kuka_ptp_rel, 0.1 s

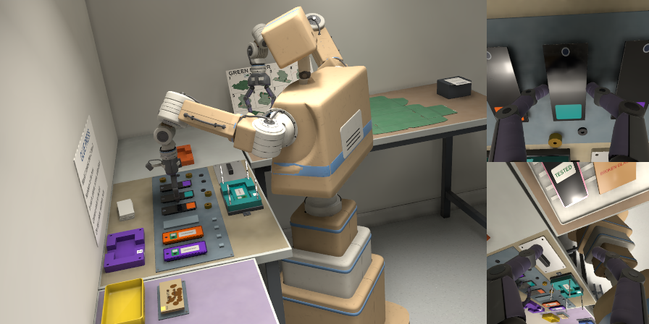R joints 143 43 -124 104 -73 44 -45, 372 -287 184, -6 23 -97, -97 -24 0, 68, tips 0 -43 146, 0 42 147. L joints 112 8 -127 72 -63 28 -76, 484 182 16, 0 0 -100, 64 -77 0, 51, tips 0 33 146, 0 -34 146. Torso joints 398. Base. Camera -634 1449 810, 50 -77 -39, -86 -49 -12

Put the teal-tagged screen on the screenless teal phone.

R: GRIP(68.5)
L: PTP_REL {A1 0.11, A2 -0.04, A3 0.03, A4 -0.02, A5 -0.08, A6 0.10, A7 -0.01}
L: GRIP(34.8)
L: SET_index({index_x 0.0, index_y 1.0, index_z 0.0})
